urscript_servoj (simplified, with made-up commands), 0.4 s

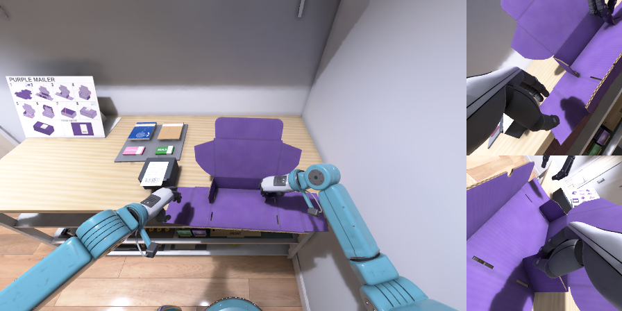R joints 20 15 -15 102 46 -77 -59, 471 -127 851, 25 1 -97, 24 97 7, 0, tips 20 41 123, 21 53 125, 5 48 123. L joints 0 44 -26 133 10 -58 31, 400 195 882, 24 -5 -97, -91 33 -24, 41, tips 15 -19 124, 21 -75 126, 4 -75 125. Torso joints 340. Base. Head 0 46. Camera 137 0 1397, 70 0 -72, 0 -100 0
right: servoj([0.3453, 0.2625, -0.2672, 1.7809, 0.8075, -1.3521, -1.0364])
right: rq_move(255)
right: set_thumb([0.020, 0.041, 0.123])
right: set_index([0.021, 0.053, 0.125])
right: set_middle([0.005, 0.048, 0.123])
left: servoj([0.0057, 0.7722, -0.4572, 2.3269, 0.1788, -1.0038, 0.5432])
left: rq_move(145)
left: set_thumb([0.015, -0.019, 0.124])
left: set_index([0.021, -0.075, 0.126])
left: set_middle([0.004, -0.075, 0.125])
set_torso([0.340])
set_base([0.000, 0.000, 0.0000])
set_head([0.0005, 0.8016])

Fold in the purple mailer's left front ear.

right: servoj([0.3376, 0.2454, -0.2583, 1.7555, 0.7988, -1.3549, -1.0604])
right: set_thumb([0.017, 0.070, 0.108])
right: set_index([0.018, 0.028, 0.112])
right: set_middle([0.005, 0.046, 0.122])
left: servoj([-0.1178, 0.8864, -0.3915, 2.3195, 0.2226, -0.8368, 0.5525])
left: set_index([0.021, -0.074, 0.126])
set_base([0.000, 0.000, -0.0001])
